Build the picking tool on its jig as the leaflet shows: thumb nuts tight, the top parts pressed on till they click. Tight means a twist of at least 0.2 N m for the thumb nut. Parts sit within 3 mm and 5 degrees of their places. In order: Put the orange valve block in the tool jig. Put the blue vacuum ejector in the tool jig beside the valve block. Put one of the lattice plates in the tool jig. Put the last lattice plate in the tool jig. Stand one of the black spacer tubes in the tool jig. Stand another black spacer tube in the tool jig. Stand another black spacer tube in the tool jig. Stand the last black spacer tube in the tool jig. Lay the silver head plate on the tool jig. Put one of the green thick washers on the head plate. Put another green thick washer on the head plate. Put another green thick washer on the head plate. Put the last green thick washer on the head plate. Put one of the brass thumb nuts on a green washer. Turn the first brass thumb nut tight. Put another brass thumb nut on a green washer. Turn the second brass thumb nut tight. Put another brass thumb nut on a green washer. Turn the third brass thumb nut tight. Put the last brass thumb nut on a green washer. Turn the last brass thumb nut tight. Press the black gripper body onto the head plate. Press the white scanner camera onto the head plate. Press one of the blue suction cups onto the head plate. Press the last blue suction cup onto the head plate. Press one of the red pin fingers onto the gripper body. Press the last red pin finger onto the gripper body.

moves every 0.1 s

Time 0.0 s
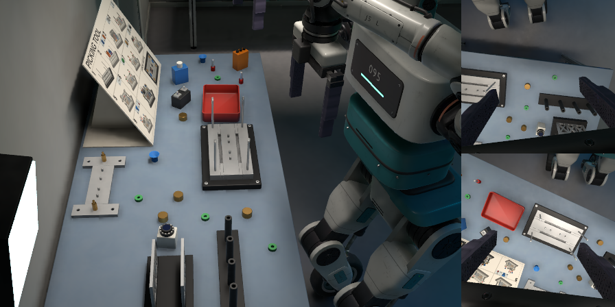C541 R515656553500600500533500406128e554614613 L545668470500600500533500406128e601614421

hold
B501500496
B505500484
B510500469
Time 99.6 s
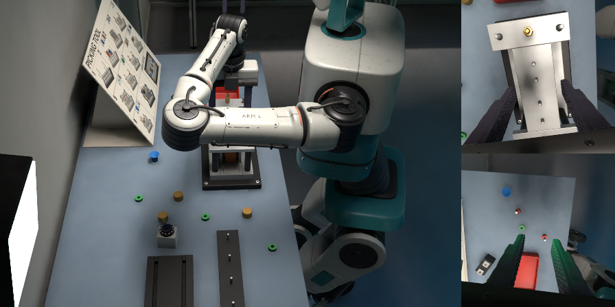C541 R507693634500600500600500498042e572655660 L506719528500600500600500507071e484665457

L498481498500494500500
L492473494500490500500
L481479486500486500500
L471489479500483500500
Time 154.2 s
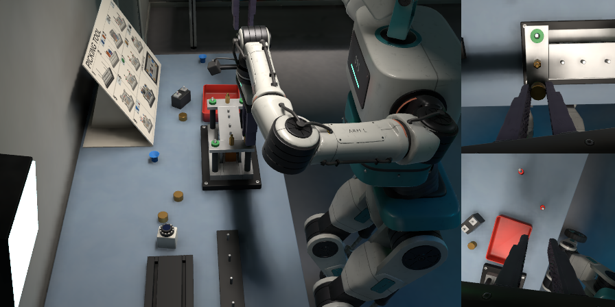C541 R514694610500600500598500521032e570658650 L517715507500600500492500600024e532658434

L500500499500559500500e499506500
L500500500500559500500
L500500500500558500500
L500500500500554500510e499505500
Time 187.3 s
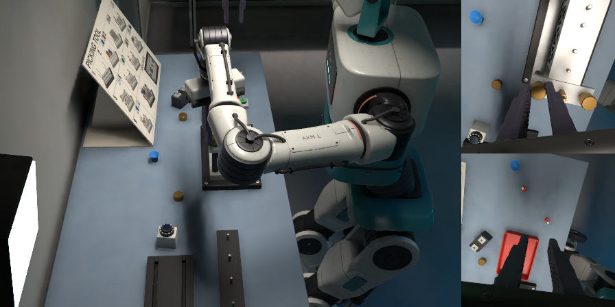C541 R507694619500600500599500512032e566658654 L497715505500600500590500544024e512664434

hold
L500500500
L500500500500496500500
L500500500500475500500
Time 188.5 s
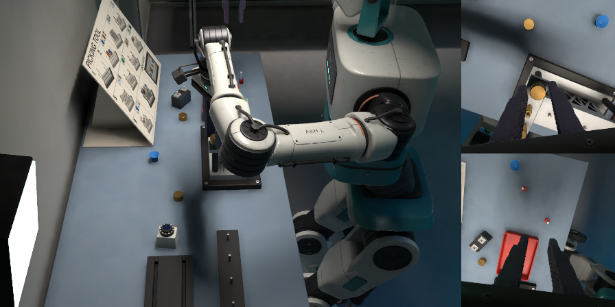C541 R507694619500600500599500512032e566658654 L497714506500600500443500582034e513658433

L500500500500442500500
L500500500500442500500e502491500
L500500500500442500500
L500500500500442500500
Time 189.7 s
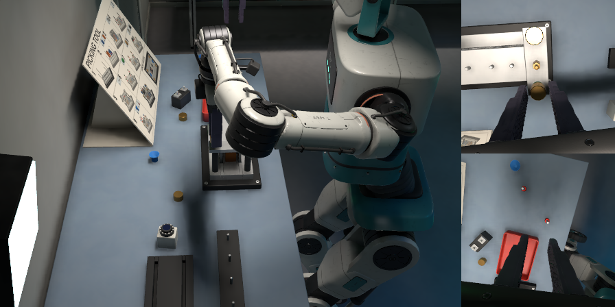C541 R507694619500600500599500512032e566658654 L497714505500600500526500403034e516647433

L500500500500446500466
L500500501500467500500
L500500500500489500500
hold
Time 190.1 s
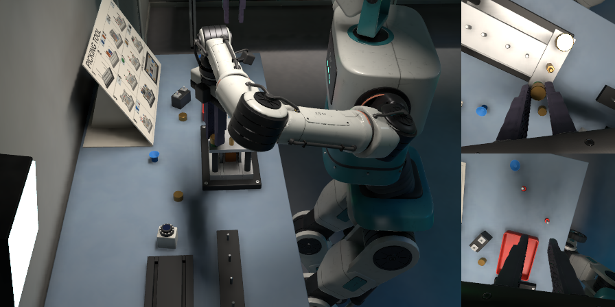C541 R507694619500600500599500512032e566658654 L497714506500600500562500422024e517644433

hold
hold
L500500500501525500500
L500500500501550500500
L499500500500557500500e497508499
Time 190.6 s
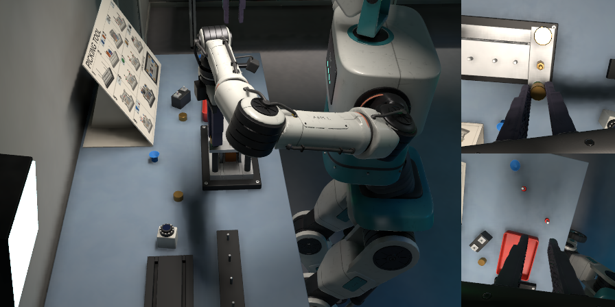C541 R507694619500600500599500512032e566658654 L497714505500600500518500402023e516647433

L499500500500558500500
L499500500500558500500
L499500500500558500500e498508499
L500500501500558500500
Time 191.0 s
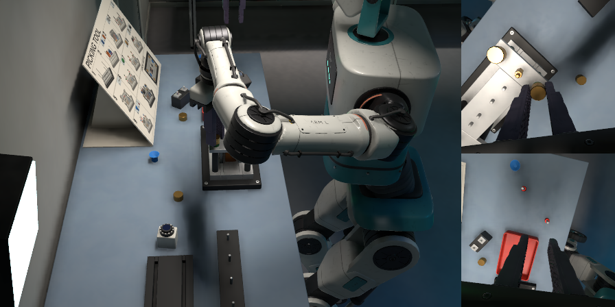C541 R507694619500600500599500512032e566658654 L497715505500600500435500424023e515651433

L500500501500558500500
L500500501500558500500e498507499
L500500501500558500500
L500500501500558499500
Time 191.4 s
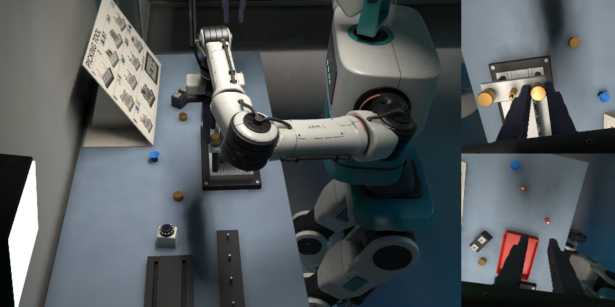C541 R507694619500600500599500513032e566658654 L497715505500600500400500492023e514654433

L500500501500558499500e498507500
L500500501500558500500
L500500501500558500500
L500500501500559499500e499506499
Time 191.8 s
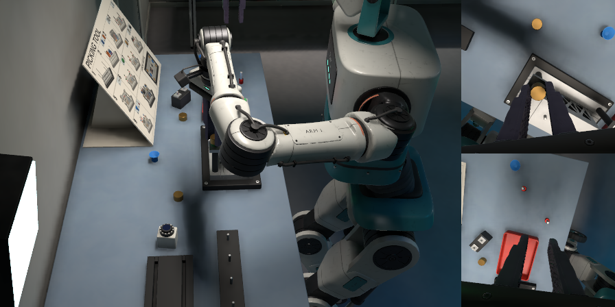C541 R507694619500600500599500512032e566657654 L497715505500600500440500580023e513658433

L501500501500559499500
L501500501500558500500
L501500500500558500500
L501500500500558500500e499504501
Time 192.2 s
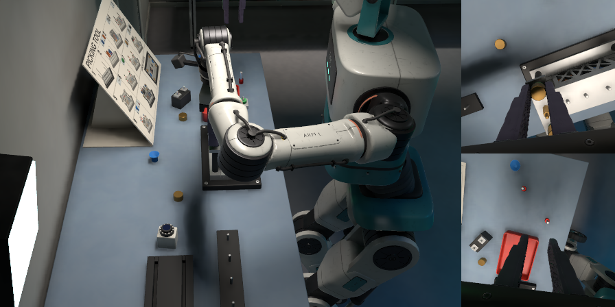C541 R507694619500600500599500512032e566658654 L497715505500600500525500597023e512661433

L501500500500558500500
L501500500500558500500
L501500500500554500510
L501500500500534500500e500501500
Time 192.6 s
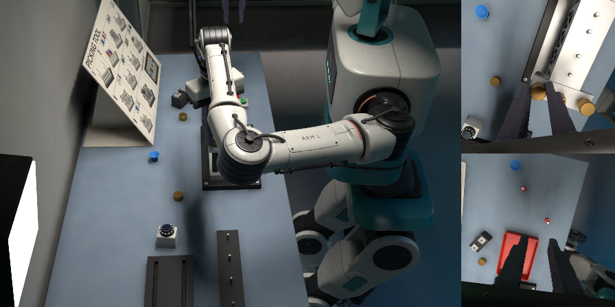C541 R507694619500600500599500512032e566658654 L497715506500600500588500548023e512664434

hold
hold
L499499499500496500500
L499500500500475500500
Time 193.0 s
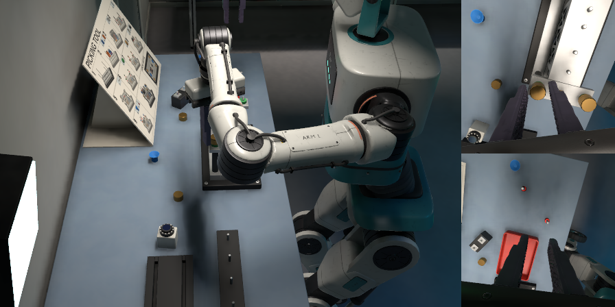C541 R507694619500600500599500512032e566658654 L497715505500600500589500546033e512663433

L500500500500453500500
L500500500500444500500e501493500
L500500500500442500500
L500500500500441500500
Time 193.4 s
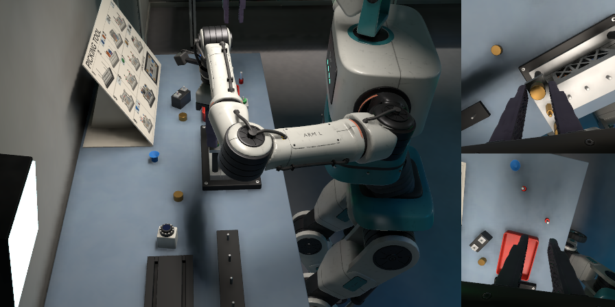C541 R507694619500600500599500512032e566657654 L497715506500600500518500598033e512661433

L500500500500442500500e502493498
L500500500500442500500
L500500500500442500500
L500499500500442500500e502492499
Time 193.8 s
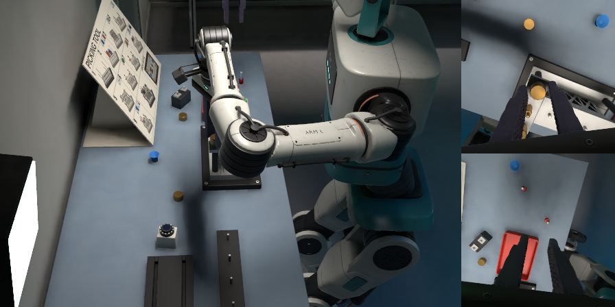C541 R507694619500600500599500512032e566658654 L497715506500600500435500576033e513659433

L500500500500442500500
L500500500500442500500
L500500500500442500500e502491500
L500500500500442500500
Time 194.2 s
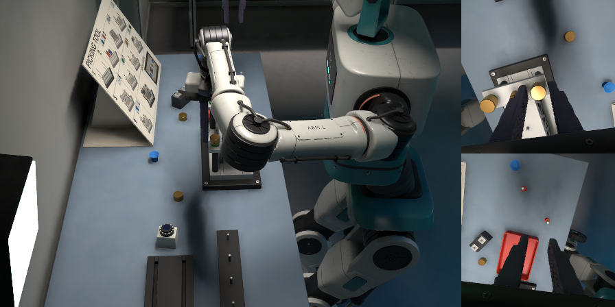C541 R507694619500600500599500513032e566658654 L497714505500600500400500496033e514655433

L500500500500442500500
L500500500500442499500e503491499
L500500500500442500500
L500500500500442500500
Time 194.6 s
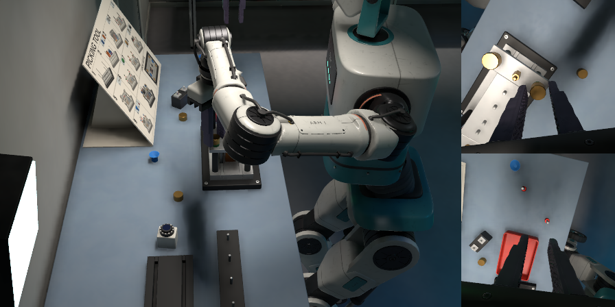C541 R507694619500600500599500512032e566658654 L497715505500600499441500420033e515651433

L500500500500442500500e503491500
L500500500500442500500
L500499500500442500500
L500500500500442500500e504489500
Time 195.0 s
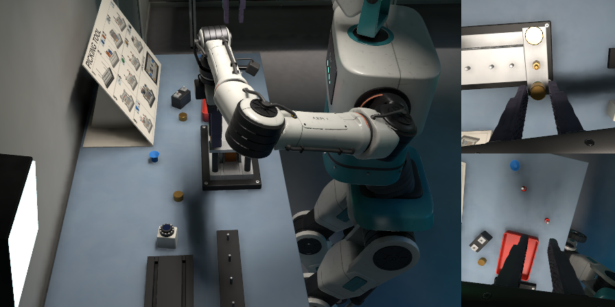C541 R507694619500600500599500512032e566658654 L497715505500600500526500403033e516648433

L500500500500446500466
L500500501500467500500
L500500500500489500500
hold
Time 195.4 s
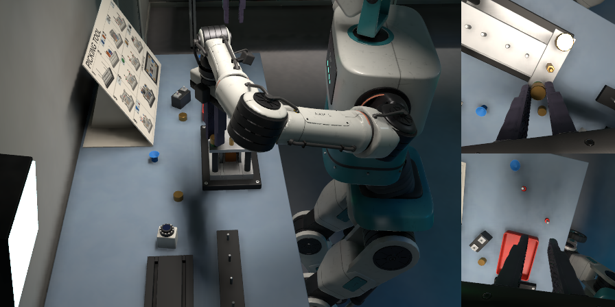C541 R507694619500600500599500512032e566658654 L497715505500600499562499422023e517645434

hold
hold
L500500500501525500500
L500500500501550500500e498507498
L500500500501557500500
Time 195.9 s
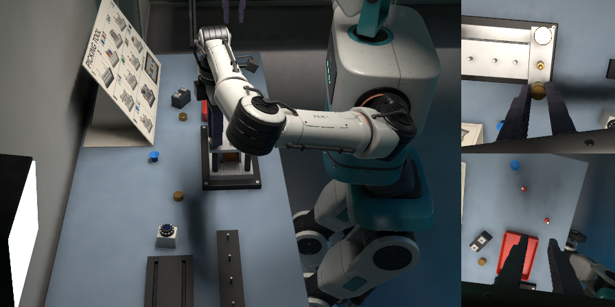C541 R507694619500600500599500512032e566658654 L497715505500600499518499402023e516646433

L500500500501558500500
L500500500501558500500
L500500500501558500500e498508499
L500500500500558500500
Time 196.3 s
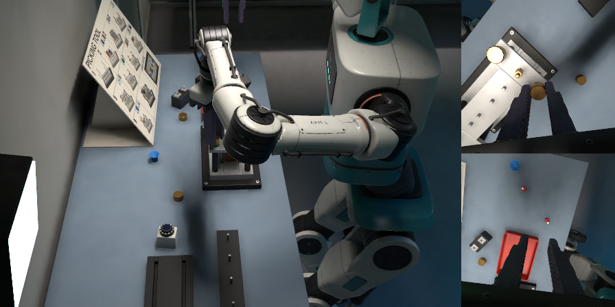C541 R507694619500600500599500512032e566658654 L497715505500600500435500424023e515651433

L500500501500558500500
L500500501500558500500e498508499
L500500501500558500500
L500500501500558499500
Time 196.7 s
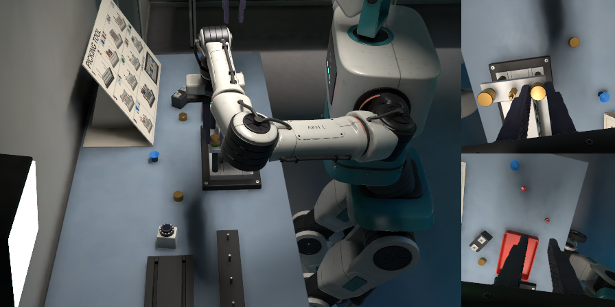C541 R507694619500600500599500512032e566658654 L497715505500600500400500492023e514655433

L500500501500558499500e498507500
L500500501500558500500
L500500501500558500500
L500500501500558499500e499505500
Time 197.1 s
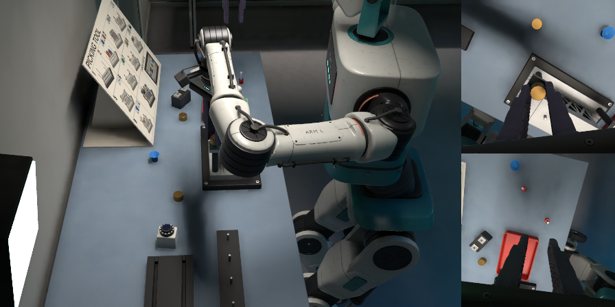C541 R507694619500600500599500512032e566658654 L497715505500600500440500580023e513658433

L500500501500559499500
L500500500500559500500
L500500500500558500500e499505500
L500500500500558500500
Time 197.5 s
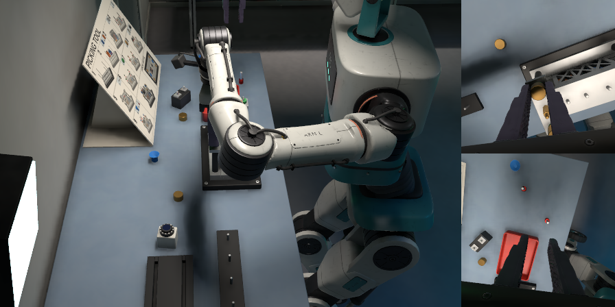C541 R507694619500600500599500512032e566658654 L497715505500600500526500597023e512661433

L500500500500558500500
L500500500500558500500
L500500500500554500510e499504501
L500500500500533500500
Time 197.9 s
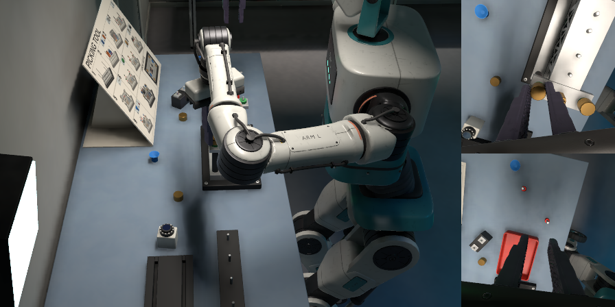C541 R507694619500600500599500512032e566658654 L497715506500600500585500553023e512664434

L500500500500511500500
hold
L500500500500496500500
L500500500500475500500
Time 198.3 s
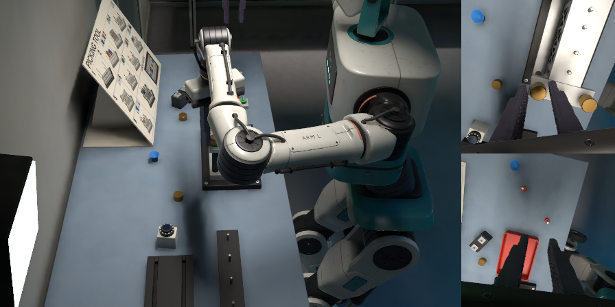C541 R507694619500600500599500512032e566658654 L497715506500600500586500551033e512664434

L500500500500453500500e501495499
L500499500500443500500
L500499500500442500500e502492498
L500500500500442500500
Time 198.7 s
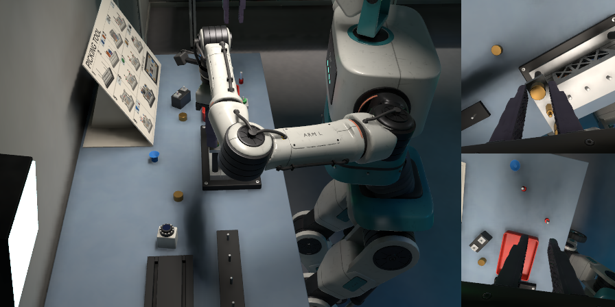C541 R507694619500600500599500512032e566658654 L497715506500600500518500598033e512661433

L500500500500442500500
L500500500500442500500e502492498
L500500500500442500500
L500500500500442500500
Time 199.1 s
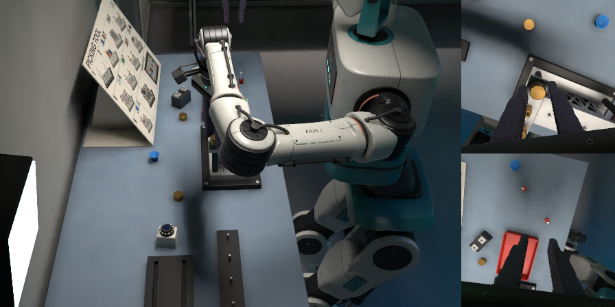C541 R507694619500600500599500512032e566658654 L497715506500600500435500576033e513658433

L501501500500442500500
L500500500500442500500e502491500
L500499500500442500500
L500500500500442500500
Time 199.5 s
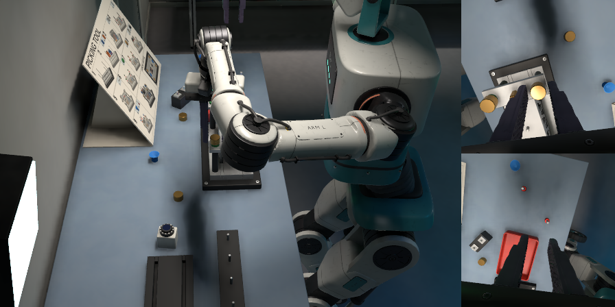C541 R507694619500600500599500512032e566658654 L497715506500600500400500496033e514655433

L500500500500442500500e502493500
L500500500500442500500
L500500500500442500500e503490500
L500500500500442500500
